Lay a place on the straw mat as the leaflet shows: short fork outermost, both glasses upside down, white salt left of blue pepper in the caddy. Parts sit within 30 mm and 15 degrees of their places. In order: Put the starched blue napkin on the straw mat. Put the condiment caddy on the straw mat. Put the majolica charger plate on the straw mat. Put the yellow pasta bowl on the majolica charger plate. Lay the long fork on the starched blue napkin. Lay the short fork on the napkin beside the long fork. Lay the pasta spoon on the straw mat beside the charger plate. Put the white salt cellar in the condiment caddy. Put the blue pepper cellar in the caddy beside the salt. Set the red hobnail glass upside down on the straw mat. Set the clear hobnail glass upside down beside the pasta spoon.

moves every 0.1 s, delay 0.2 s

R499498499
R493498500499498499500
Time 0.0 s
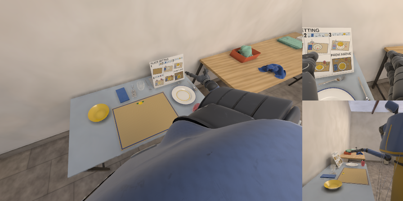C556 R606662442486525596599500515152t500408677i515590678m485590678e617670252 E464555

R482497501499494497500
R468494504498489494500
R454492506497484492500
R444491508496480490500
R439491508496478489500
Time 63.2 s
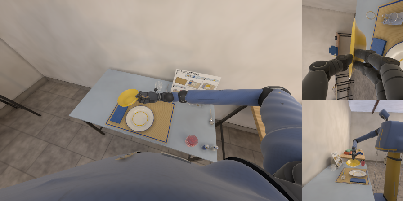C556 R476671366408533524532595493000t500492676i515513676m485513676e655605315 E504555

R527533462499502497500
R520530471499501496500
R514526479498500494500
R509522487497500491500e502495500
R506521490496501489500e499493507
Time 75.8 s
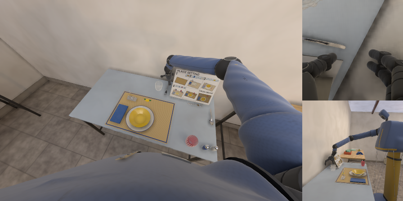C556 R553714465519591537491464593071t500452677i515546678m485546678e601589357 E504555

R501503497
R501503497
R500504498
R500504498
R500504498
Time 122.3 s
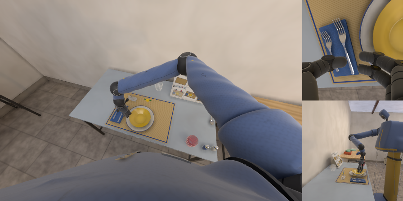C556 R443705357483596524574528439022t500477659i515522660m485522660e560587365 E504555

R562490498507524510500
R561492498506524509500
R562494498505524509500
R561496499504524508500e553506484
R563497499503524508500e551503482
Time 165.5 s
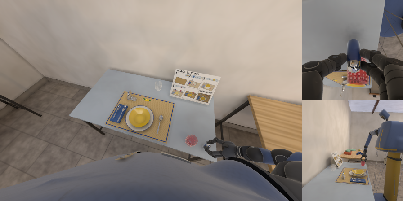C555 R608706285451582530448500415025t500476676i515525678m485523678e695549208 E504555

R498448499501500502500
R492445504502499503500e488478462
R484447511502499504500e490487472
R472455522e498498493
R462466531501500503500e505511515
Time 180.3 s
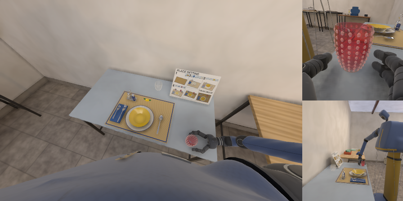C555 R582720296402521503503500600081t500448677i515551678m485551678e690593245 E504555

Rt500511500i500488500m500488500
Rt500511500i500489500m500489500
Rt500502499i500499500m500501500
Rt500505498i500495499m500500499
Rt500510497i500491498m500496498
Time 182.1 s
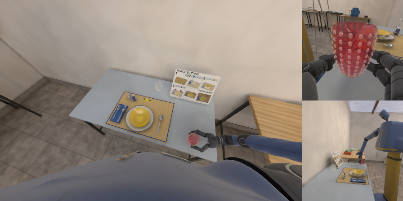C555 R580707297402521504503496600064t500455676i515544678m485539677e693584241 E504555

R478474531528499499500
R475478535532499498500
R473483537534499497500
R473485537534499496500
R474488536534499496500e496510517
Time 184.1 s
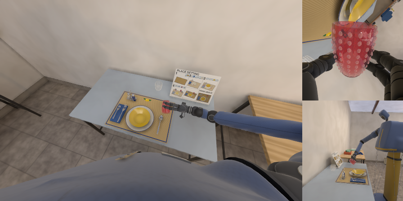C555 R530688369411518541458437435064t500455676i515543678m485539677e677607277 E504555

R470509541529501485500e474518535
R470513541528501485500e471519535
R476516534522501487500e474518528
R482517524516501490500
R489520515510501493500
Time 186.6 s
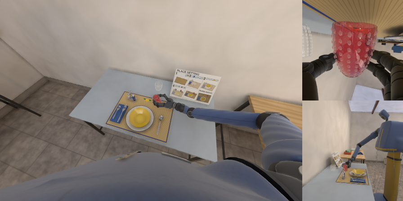C556 R513708395416517552447501415065t500455677i515544678m485539678e655626298 E504555

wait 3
R500499498
R502500497
R504500496
R504501496
R503501497
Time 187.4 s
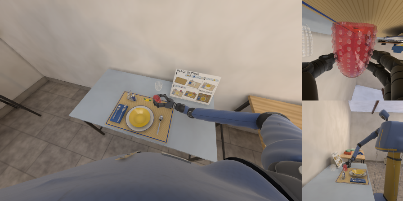C556 R514709395416517552447501415064t500455677i515544678m485539678e656626297 E504555

R503501497
R503501497
R503502496
R503502496
R503502496
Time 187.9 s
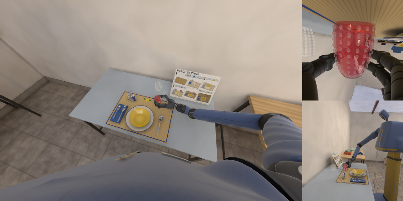C556 R516709394416517552447501415064t500455677i515544678m485538678e657626296 E504555

R502502497
R502501497
hold
R499500498
hold
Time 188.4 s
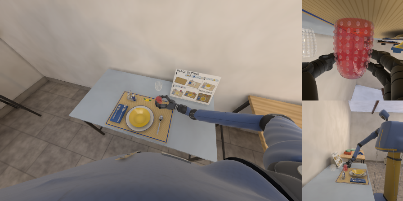C556 R518710393417517552447500415064t500455677i515544678m485538678e658625294 E504555

hold
R499498499
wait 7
Rt500504500i500495500
Rt500501500i500498500
Rt500499500i500501500m500501500
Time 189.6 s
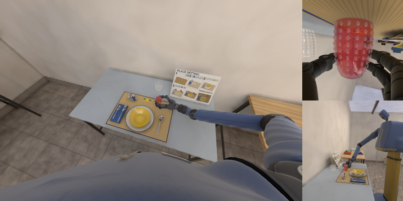C556 R518710393416517552447500415064t500454677i515544678m485538678e658625294 E504555

Rt500498500i500502500m500503500
Rt500497500i500504500m500504500
Rt500496500i500505500m500506500
Rt500488500i500512500m500517500
Rt500490500i500510500m500516500
hold
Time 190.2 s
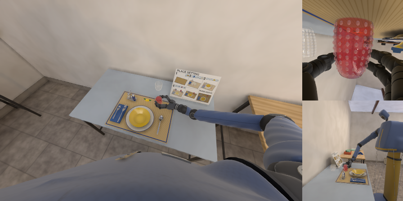C556 R518710392416517552447501415074t500450677i515549678m485543678e658625294 E504555

hold
hold
hold
R506498495
R512497490
R517495487499500500500
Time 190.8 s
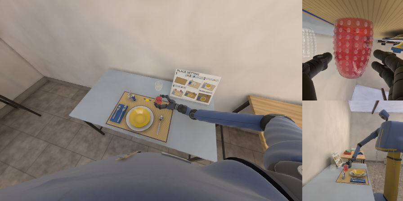C556 R519710392416517552447501415094t500441677i515557678m485557678e659625294 E504555

R518493487
R519489487
R521485487
R522477486
R522471485e522475484
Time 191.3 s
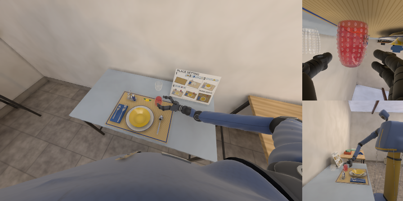C556 R528707386417518552447500415094t500441677i515557678m485557678e667619286 E504555

R519465487e521473485
R514463490e519475486
R506467495e513481491
R501476498500499501500e508488495
R499486500e503494498
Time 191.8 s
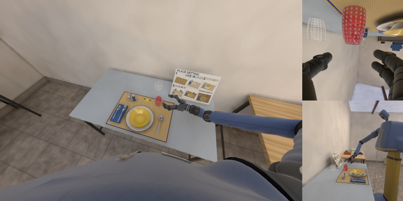C555 R538691380417518552447500415094t500441677i515557678m485557678e677606279 E504555

hold
hold
hold
hold
B498505500
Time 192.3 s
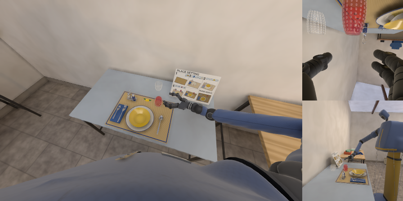C555 R538687380416518552447499415094t500441677i515557678m485557678e678605279 E504555

B494513500
B489522500
B484530500
B480539500
B477546500
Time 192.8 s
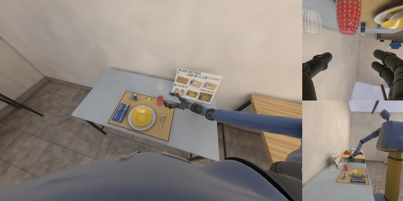C556 R537687380416517552447499415094t500441677i515557678m485557678e677605279 E504555

R499499499 B473553500
B471558500
B470561500
B468563500
B467563500
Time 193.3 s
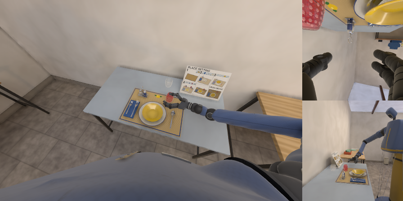C555 R538687380416517552447499415094t500441677i515557678m485557678e677605279 E504555

B468563500
B470560500
B471558500
B474552500
B477545499
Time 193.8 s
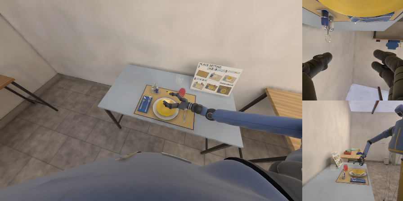C555 R538687380416517552447499415094t500441677i515557678m485557678e678605279 E504555

B481538499
B486529500
B490520500
B494510500
hold
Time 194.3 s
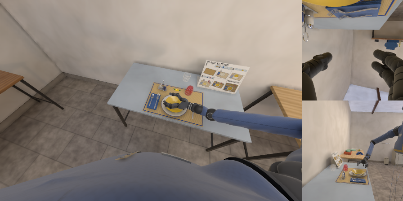C555 R539687381416518552447499415094t500441677i515557678m485557678e680605279 E504555

hold
hold
hold
R498496499501500499500
R501490503504502497500t500499500i500501500m500501500
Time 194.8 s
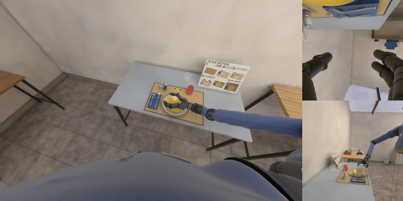C555 R538686380416517552447499415094t500441677i515557678m485557678e678605279 E504555

R505480508508504494500
R509467514514507490500
R512457519519510485500
R514453523521512482500
R516453527521513479500e507484498
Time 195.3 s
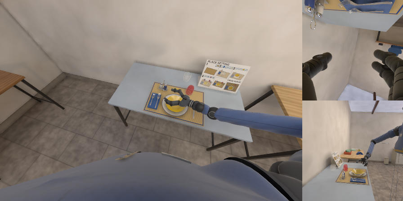C555 R543672388426518565441528424095t500440677i515558678m485558678e680600276 E504555

R517458529520513477500e504486503
R517463530519513476500e501491506
R518470530517513475500
R519474532516513473500
R519480533514513472500
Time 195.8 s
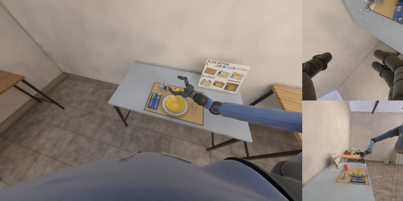C555 R552654403448519583447570451095t500440677i515558678m485558678e682594278 E504555

R519485534512513472500
R520489535510514471500e487508523
R521494537509514470500e484508528
R521499538507513470500
R521503538504513470500
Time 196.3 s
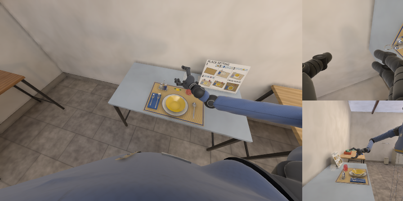C555 R564648421478519595484596477095t500440677i515558678m485558678e677596288 E504555

R521507538502514469500
R521511538500514469500
R520517536498514469500e469511539
R519521534496514469500e465509543
R516525531494513470500
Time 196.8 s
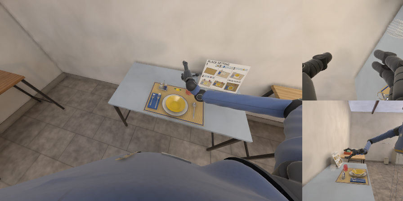C556 R577653441510520597533592478095t500440677i515558678m485558678e665602305 E504555

R514532529492513470500
R512539526490514470500e451495554
R510545524488514471500e446482561
R508548521487513472500e447482553
R506553516485513474500e451499537
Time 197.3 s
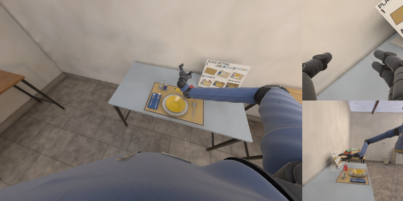C556 R586671456540520589567559456095t500440677i515558678m485558678e643600330 E504555

R503556510484512477500e458519520
R501558506483511480500e462536509
R499557501484510484500e465545500
R498554499485509487500e464546497
R498542498488506491500
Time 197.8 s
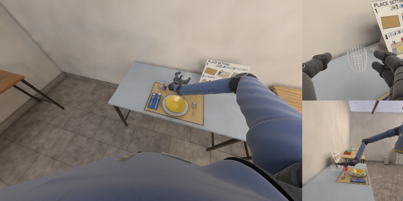C556 R590700461565518574572515433095t500440677i515558678m485558678e620606343 E504555

R498529499492504495500
R498514499496502498500
hold
hold
hold
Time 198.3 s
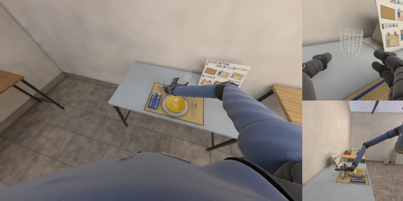C556 R590713461572520567568500427095t500440677i515558678m485558678e610617342 E504555

hold
hold
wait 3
R504500506
R510503513499500500500
R517507519
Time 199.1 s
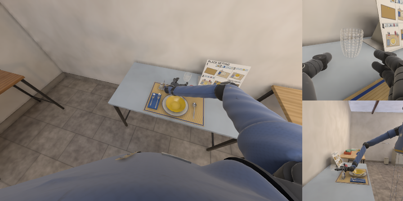C556 R590714462571520567569500427095t500440677i515558678m485558678e610617342 E504555

R520509522
R520508520
R518506517
R515504513
R513502511
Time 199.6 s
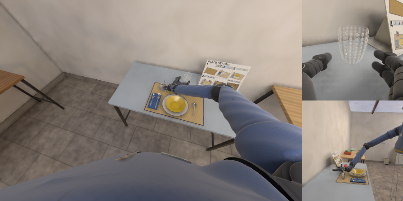C556 R600718473572521567568500427095t500440677i515558678m485558678e605621342 E504555

R512501511
R512502511t500504500i500496500m500495500
R511502510t500512500i500488500m500488500
R509501508i500488500m500488500
R504499504t500510500i500488500m500488500
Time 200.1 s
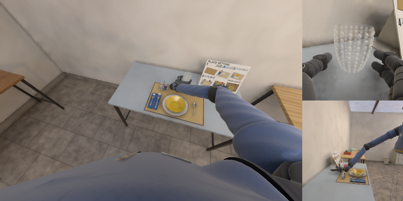C556 R608721480572521567568499427080t500448677i515551678m485551678e600623342 E504555

Rt500511500i500488500m500488500
R500498499t500507500i500499500m500495500
Rt500502499i500498499m500500499
Rt500506498i500493498m500499499
Rt500510498i500489498m500495499
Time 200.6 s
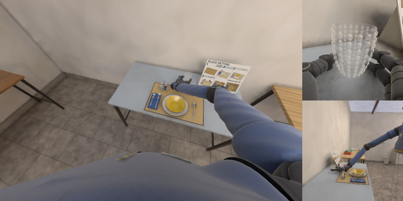C556 R609721480571521567568500427066t500455677i515546678m485541678e599624342 E504555

Ri500490499
Rt500512499i500487499m500492500
Rt500512498
Rm500493499
Ri500487498
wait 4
R499497498
hold
hold
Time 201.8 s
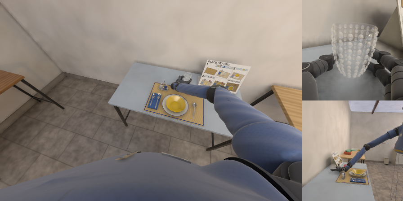C556 R609721480571521567568500427063t500456676i515545678m485539678e600623342 E504555

hold
R499491499
R499484500501500500500e505498499
R500477500
R499473499501500500500
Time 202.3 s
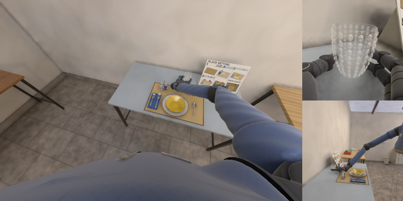C556 R609718480571521567568500427063t500456676i515545678m485539678e602622342 E504555

R500465499502499501500e520478505
R499459499505499504500e524473505
R500455499511498510500e532473499
R500456499516497516500
R502460498520497521500
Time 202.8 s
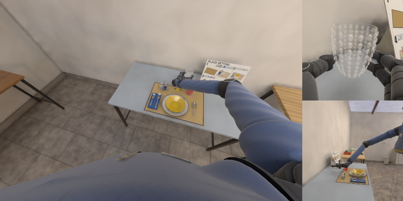C556 R609699480567521571569515430063t500456676i515545678m485539678e616609343 E504555

R502463497522496524500
R502469492522495526500
R504473486521495527500e536495477
R506479478520495528500e537503471
R508483472519495528500
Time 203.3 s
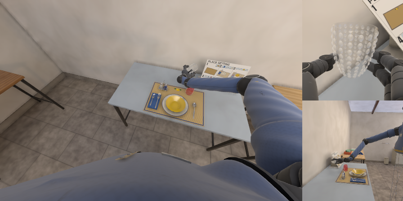C556 R609685477554521581557562446063t500456676i515545678m485539678e636600335 E504555

R509485468518495529500
R510488465516495530500
R511490461515495530500
R511492458514495530500
R512494456513494532500
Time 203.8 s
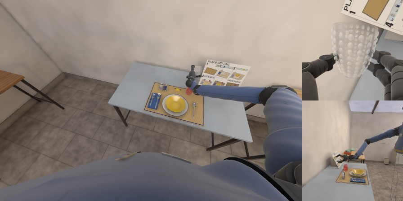C556 R613678461537521591516595472063t500456676i515545678m485539678e656601316 E504555

R513495455512494532500e534501451
R513497454510495532500e532496452
R512498455508494533500e529494453
R511500457507494533500e527492454
R512502458506494534500e524491456
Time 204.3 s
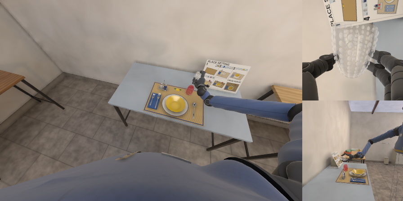C556 R619677439517519597461592489063t500456676i515545678m485539678e674600291 E504555

R510505461504494534500e520491461
R510507464502494533500
R509511469501494533500
R508516473499494534500
R505523480498494533500
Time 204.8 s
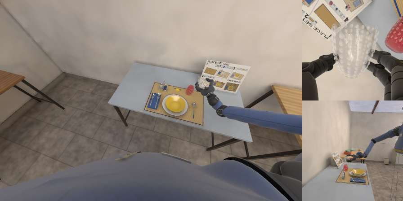C555 R625681419495518598413548487063t500456676i515545678m485539678e684596272 E504555

R505529486497494530500
R502531490497495524500e496512500
R502529492497496518500e494512504
R501526495498498512500
R501524496498499507500
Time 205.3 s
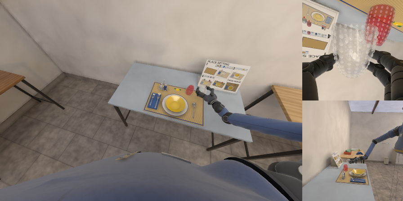C555 R626695414480517596403507478063t500456676i515545678m485539678e683600268 E504555

R499521498499499503500
R500517499
R499510499500500500500m500492498
R498502499
R499498499
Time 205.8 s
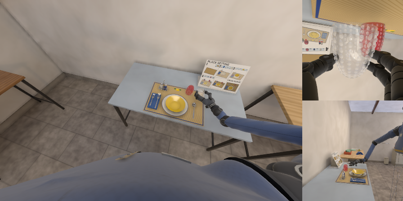C555 R626706413477517596403500477063t500456676i515545678m485539677e680607269 E504555

hold
Rt500510499i500489499m500493499
R499500499t500509499i500490499m500494499
R499502499t500508499m500495499
R499503499t500507499i500491499m500496499
R499503499
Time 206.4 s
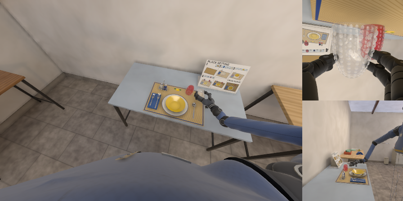C555 R626707413477517596403500477064t500456676i515545678m485539677e679608270 E504555

R499503499t500506499
R499503499t500506500m500496500
R499503499499501500500i500492499m500497500
R499498499500500500500
R498497499500500500500
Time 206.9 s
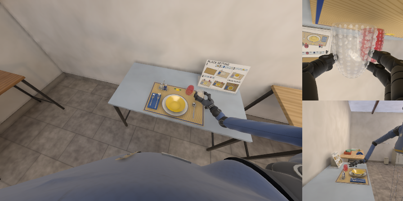C555 R627709413478517596403500477064t500455677i515544678m485539677e679609270 E504555

hold
hold
hold
hold
R499499497
R500499495
